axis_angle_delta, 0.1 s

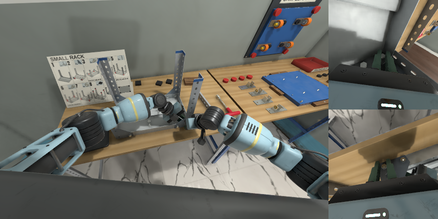R 512 -96 22, 37 28 -89, -28 94 18, 18. L 545 -78 25, -3 -73 -68, 20 -67 72, 12. Base. Head 5 49. Camera 142 6 575, 66 5 -75, 8 -100 0

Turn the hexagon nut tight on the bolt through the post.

right position: 0.0 0.3 0.1; rotation: -0.96 -0.29 -0.02 26.5; gripper: 2.7
left position: 0.0 0.1 0.1; rotation: -0.88 0.18 -0.44 0.2; gripper: 0.0
base: 0.0 0.0 0.0
head: 0.1 0.0
